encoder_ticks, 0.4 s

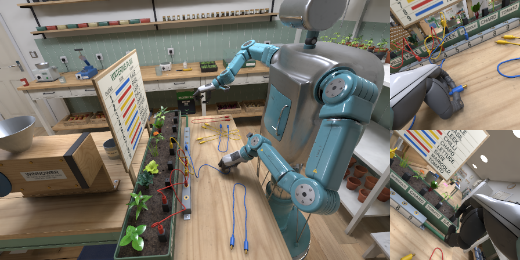R joints 104 85 -127 135 7 -49 89, 444 -332 175, 36 0 -93, 93 0 36, 12, tips 17 28 106, 18 66 108, 6 44 74. L joints 29 35 -79 122 -7 -76 99, 336 56 -3, 4 -32 -95, -99 -15 0, 1, tips 18 -35 105, 19 -57 106, 6 -44 71. Torso joints 380. Base. Camera 479 717 652, 1 -84 -54, -100 3 -7
3231,3011,608,3585,2123,1487,3057,12,17,28,106,18,66,108,6,44,74,2375,2444,1154,3439,1966,1183,3178,1,18,-35,105,19,-57,106,6,-44,71,380,0,0,2048

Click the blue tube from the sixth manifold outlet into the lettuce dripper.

3230,3011,607,3584,2123,1487,3058,12,17,27,107,18,66,108,6,44,74,2410,2438,1159,3489,1996,1111,3136,1,21,-59,90,24,-35,91,6,-44,66,380,0,0,2048
